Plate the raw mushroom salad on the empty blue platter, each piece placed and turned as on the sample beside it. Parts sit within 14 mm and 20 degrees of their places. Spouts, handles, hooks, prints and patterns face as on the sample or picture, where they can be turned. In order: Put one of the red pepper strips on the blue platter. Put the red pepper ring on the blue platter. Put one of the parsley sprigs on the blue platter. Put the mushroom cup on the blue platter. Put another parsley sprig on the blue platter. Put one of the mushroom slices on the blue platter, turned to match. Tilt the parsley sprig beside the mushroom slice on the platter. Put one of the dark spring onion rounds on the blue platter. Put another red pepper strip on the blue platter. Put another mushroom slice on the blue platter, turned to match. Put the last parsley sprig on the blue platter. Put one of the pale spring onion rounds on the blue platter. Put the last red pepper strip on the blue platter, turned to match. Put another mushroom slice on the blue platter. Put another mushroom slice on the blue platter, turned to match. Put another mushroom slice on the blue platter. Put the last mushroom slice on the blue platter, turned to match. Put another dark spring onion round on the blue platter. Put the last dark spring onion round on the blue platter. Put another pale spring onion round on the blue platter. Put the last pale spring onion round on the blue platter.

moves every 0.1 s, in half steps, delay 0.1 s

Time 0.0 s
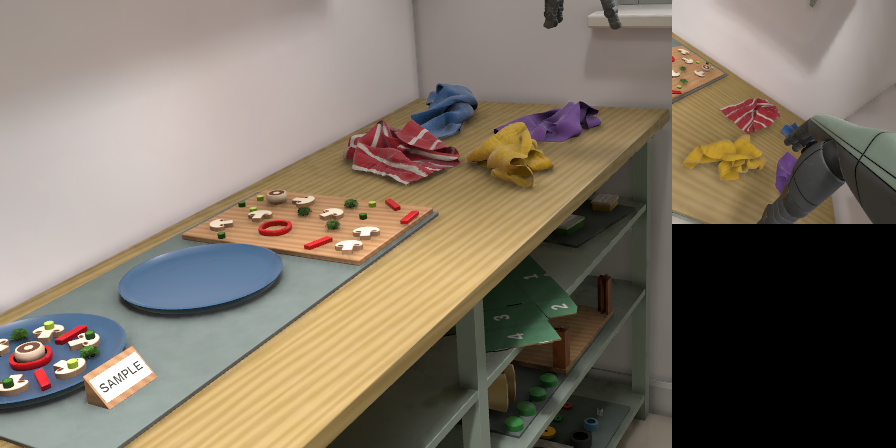C520 R610584741500600500424500564115t519487648i527625649m505626650r484626645e650574654

hold
Rm500498500
Ri497500500m500477498r500488501
Ri495500500m501448482r500451492
Ri493500499m502437455r502431465
Rm502456451r503443438
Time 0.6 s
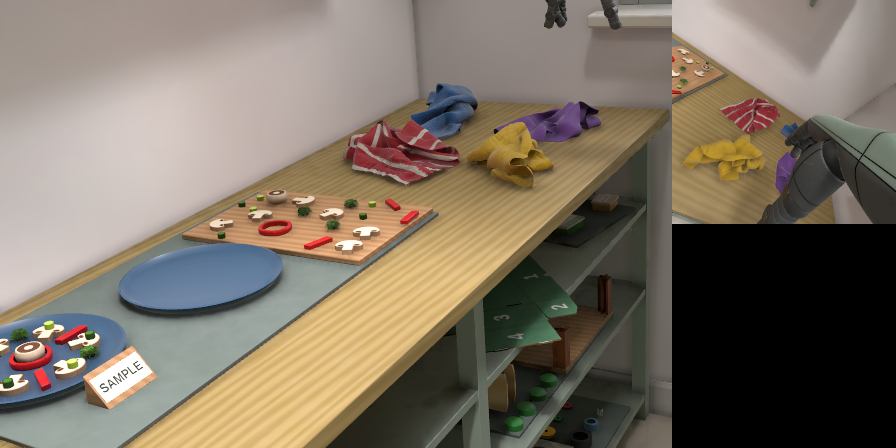C520 R610584741500600500424500564104t519487648i524625649m505596645r484604646e650574654

Rm502482467r504475447
Rm501496487
Rm500499493r500500492
Ri500501500m500500494
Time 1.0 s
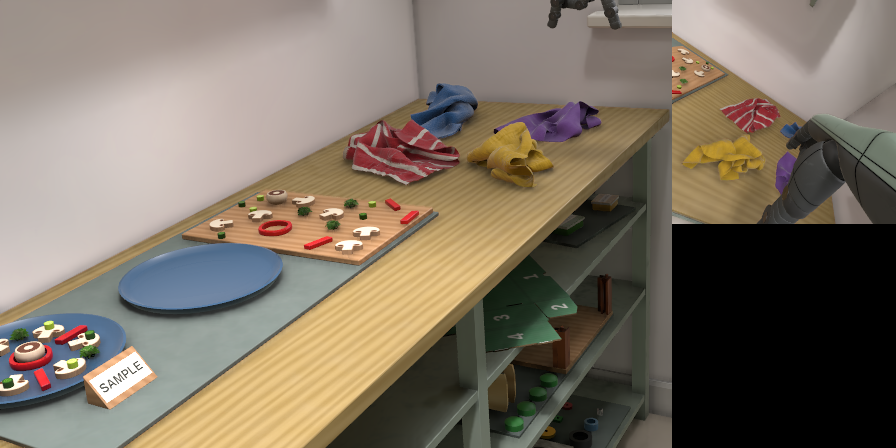C520 R610584741500600500424500565080t520487647i520621650m508553595r487548582e650574654

R496500496t500503501i500497500
R489500489t500507501i500493500
R474500477500498500500t500510501i500491500
R459500466t500510500i500491500
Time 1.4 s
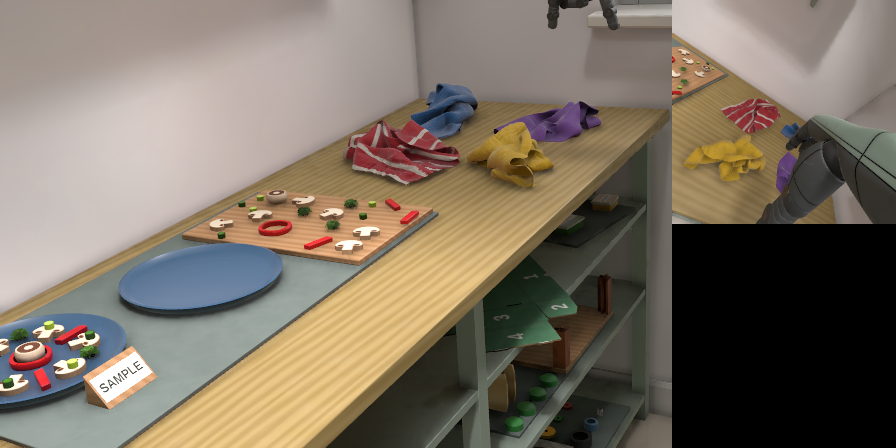C520 R609584740500600500424500565075t520490648i520616650m508553590r487548580e650575654

R443500450500496500500t500510500i500491500
R428500437t500510500i500490498
R420500430500498500500t500510500i500489492
R419500428500498500500t500510495i501490487
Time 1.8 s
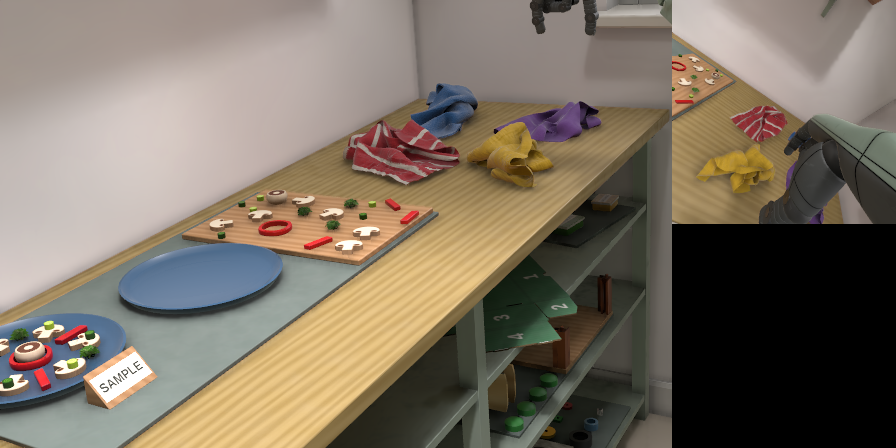C520 R597584729500600500422500563055t520504649i520603649m508553590r487548580e644579648

R417500428500496500500t500511488i502491484
R417500428t501509484i502492489
R417500428498496502500t502507486i501497495
R417500428t501505491i500497498
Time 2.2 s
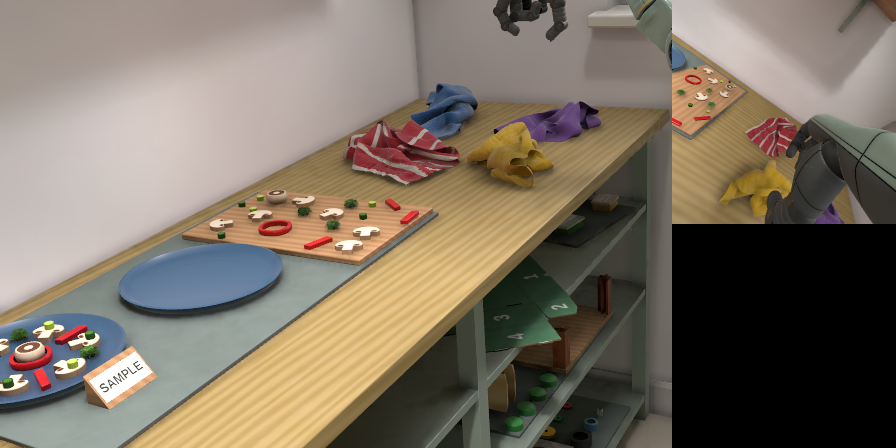C520 R578584713500600501421499561033t521519637i522589632m508553590r487548580e634583640

R417498428500498500500t501505496
R417500428500498500500i500498500
R417500426500496502500t500502500
R417500426t499499501i500499500
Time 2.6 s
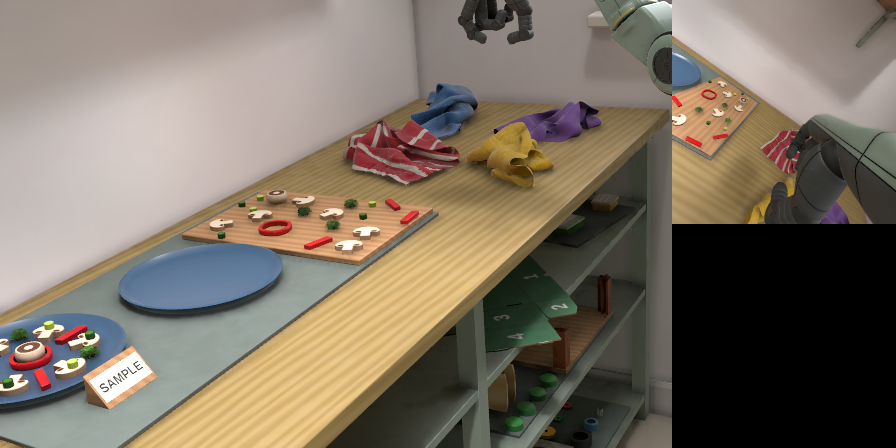C520 R560584698500600501420499560025t522525629i522586630m508553590r487548580e625585632

R417500428500496500500t500501500
R417500428
R417500428500498500500
R417500428500496502500i500501500
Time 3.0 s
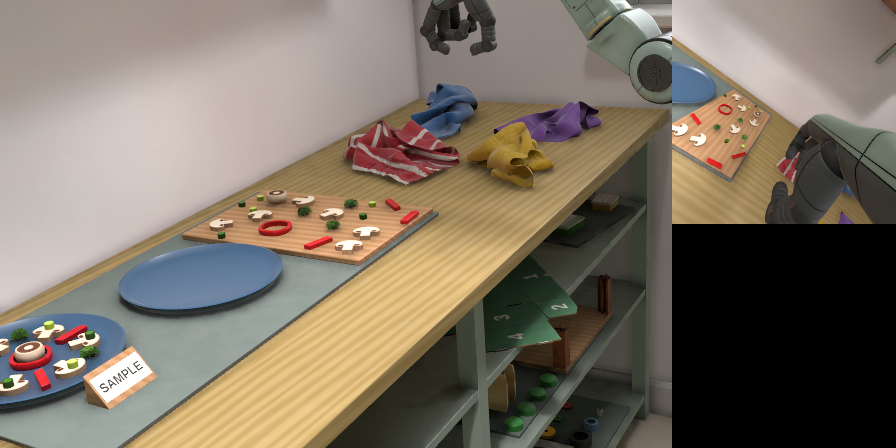C520 R541584681500600501418499558024t522526629i522585630m508553590r487548580e615585624

R417500428
R419500428500498502500
R419498426
R417498426500496500500
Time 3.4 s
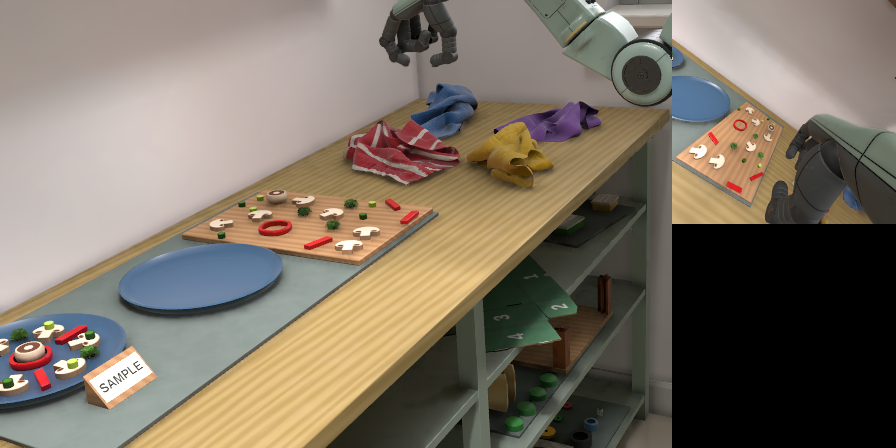C520 R520584663499600501417499556024t522527629i522586630m508553590r487548580e603582614

R417500428
R417500428502496502500
R419500428
R419498428500498502500
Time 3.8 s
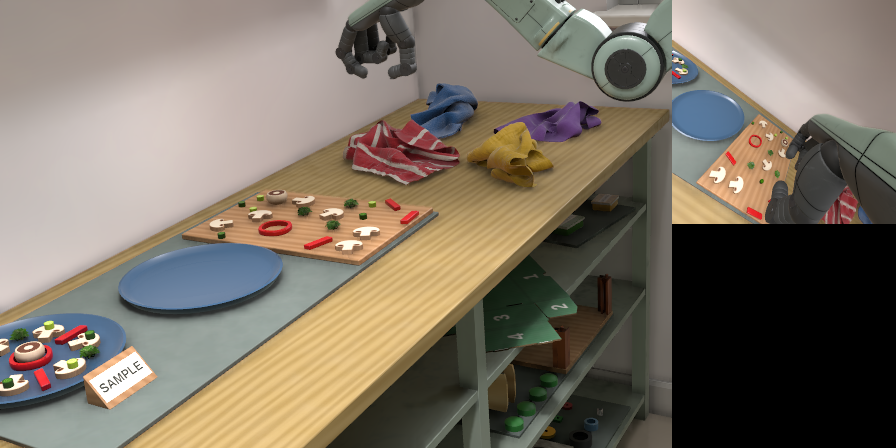C520 R504584649500600501416499554024t522527629i522586630m508553590r487548580e596578608

R417498428500498502500
R417500428500496502500
R419500428
R420500430500498502500
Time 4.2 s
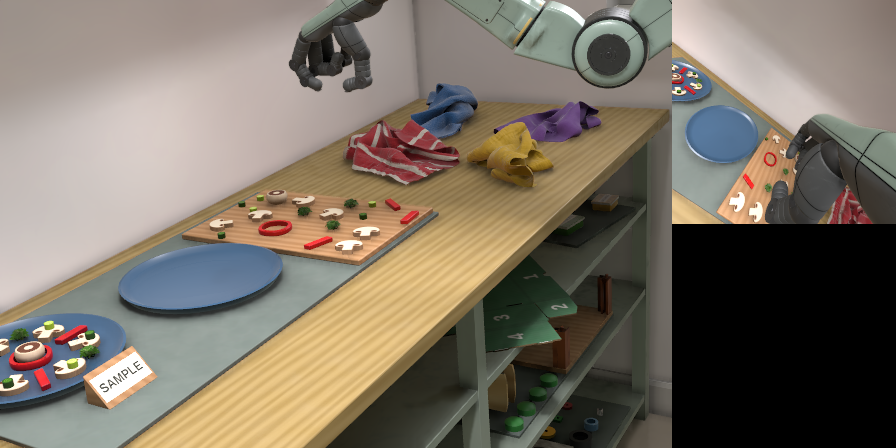C520 R486584633499600501415499552024t522527629i522586630m508553590r487548580e586569600

R430498439502498502500
R443498450502496504500
R459500466
R476500480
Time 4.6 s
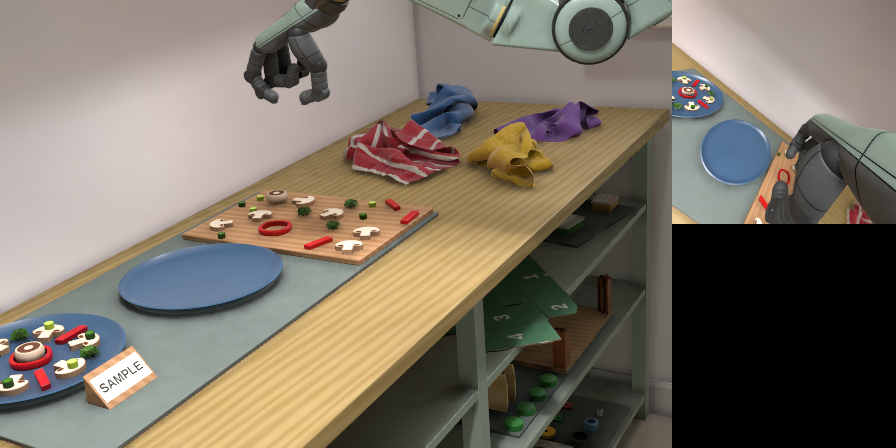C520 R470584619499600501414498551024t522527629i522586630m508553590r487548580e578559593

R489498491
R494500497
hold
hold
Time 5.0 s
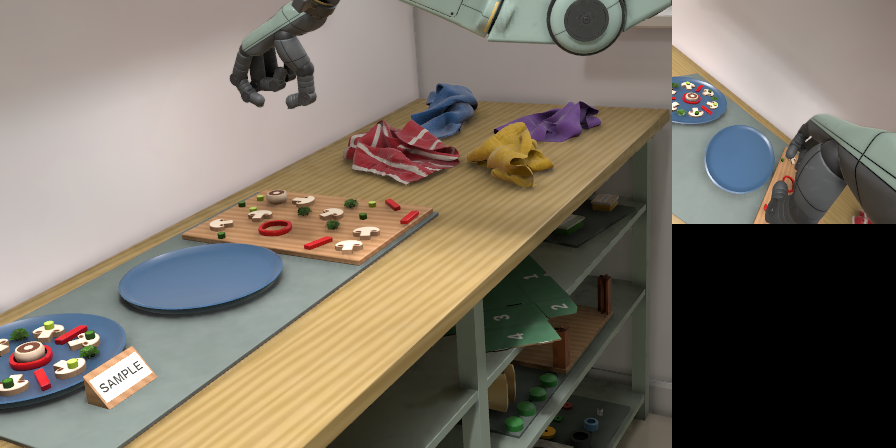C520 R466584616498600501414498550024t522527629i522586630m508553590r487548580e576556591

R502500500
R512500503500502500500t500504500i500496500
R523500508500504500500t500505500i500495500
R542502518500506500500
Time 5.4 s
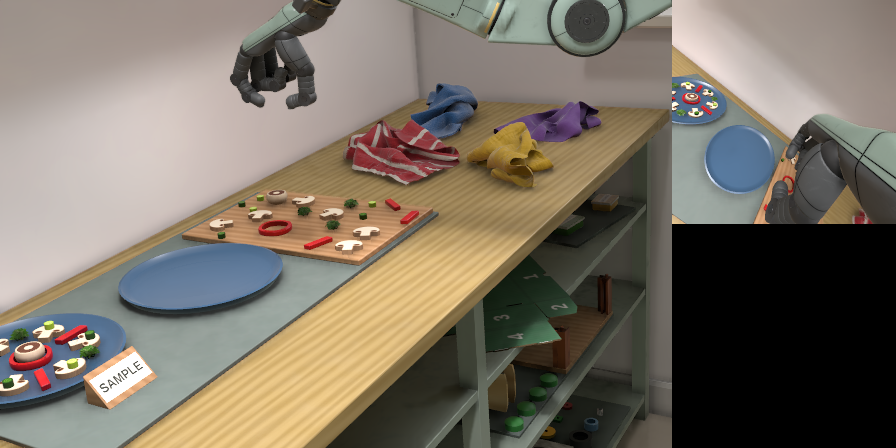C520 R467584616498600501414497551022t522527629i522585630m508553590r487548580e576557591

R560504526500508500500i500496500
R581508532498508498500t500501500
R595506537498508498500t500501500i500498500
R602506542500510498500t500499500i500499500
